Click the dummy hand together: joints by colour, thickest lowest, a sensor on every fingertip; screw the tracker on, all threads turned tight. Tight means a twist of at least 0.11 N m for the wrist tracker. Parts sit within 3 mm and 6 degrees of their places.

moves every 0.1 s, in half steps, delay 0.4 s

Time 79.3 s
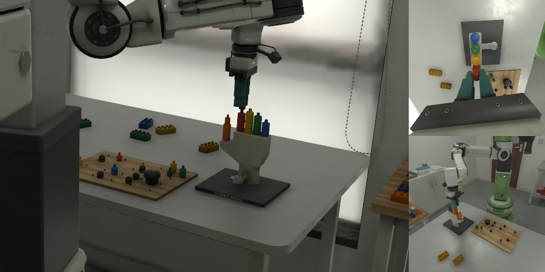C517 R531604674500600500463500407017e538526591

R500528500500524500500
R500530500
R500528500
hold
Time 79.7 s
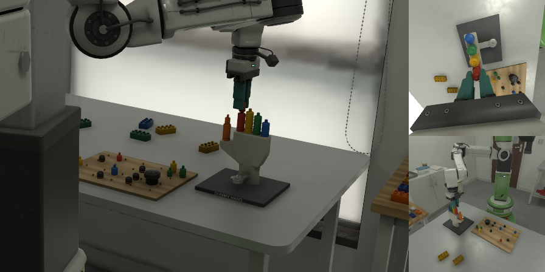C517 R531606674500600500443500418017e537526591

R500524500
hold
hold
R500508500
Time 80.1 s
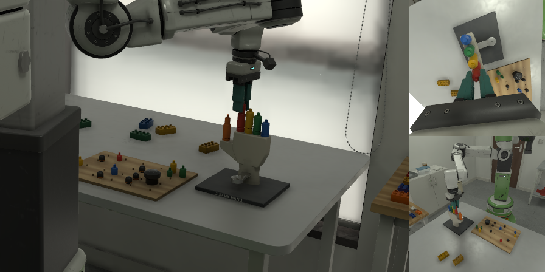C517 R531607674500600500439500421017e537527592

R500498500
R500494500
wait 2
R500494500500500500510
hold
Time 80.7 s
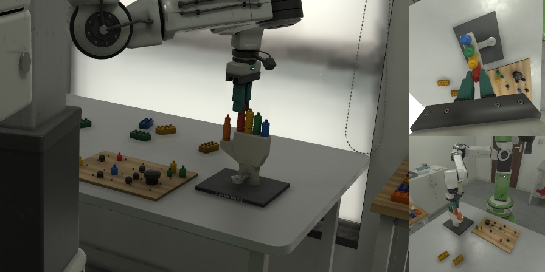C517 R531607674500600500439500421017e538527591

hold
hold
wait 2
R499490498
R499472498e497478497
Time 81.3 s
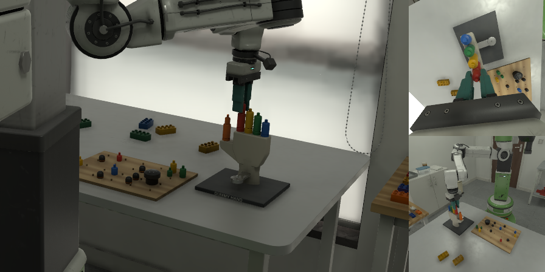C517 R531606674500600500439500421027e538527591

R493448501500504500500e495462497
R481430502500512500500
R458448505500522500500
R431492510500528500500
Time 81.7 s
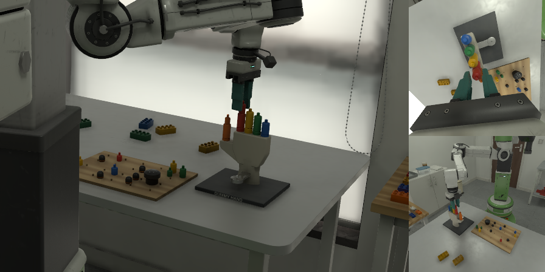C517 R531604674500600500439500421027e537525591

R416538511500530500500e488506533
R421566510500532500500e487518538
R431580510500532500500
R439588508501532502500
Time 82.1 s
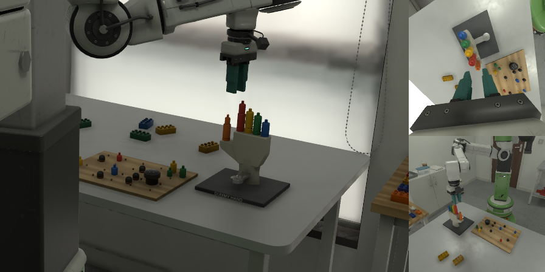C517 R522595676500600500429500430027e536519592

R444590507501532502500
R447592507500532500500e486554537
R447592507500532500500e483554537
R449590507500532500500e482556535
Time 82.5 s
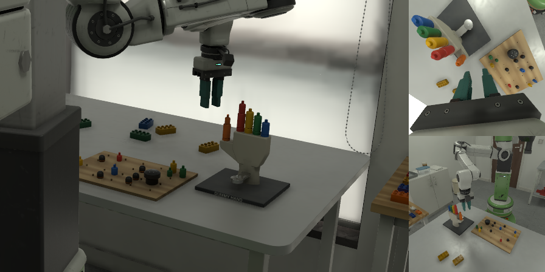C517 R507611678500600500415500448027e533525600

R453582505500530500500
R458572505500526500500
R467556504501520502500
R477542503501514502500
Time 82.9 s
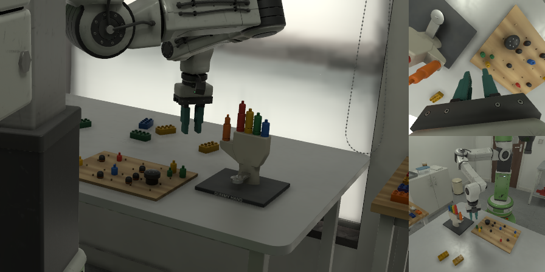C517 R496630679500600500405500469027e530537608

R484524503502510499500
R493510501
R499502498500500500500
hold
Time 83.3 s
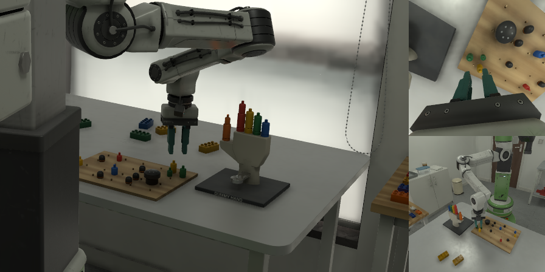C517 R489643680500600500401499484027e527547612

hold
R500520500e493508508
R501542502e491522508
R500546500e491530505
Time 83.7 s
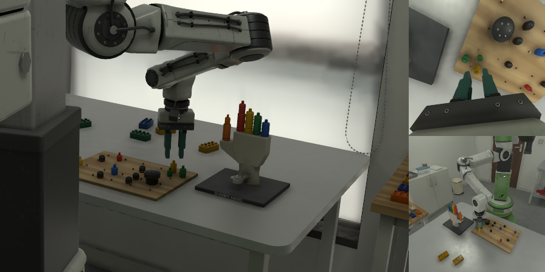C517 R488644680500600500401500486027e526548612

R500534500e494522502
R500518500
hold
hold
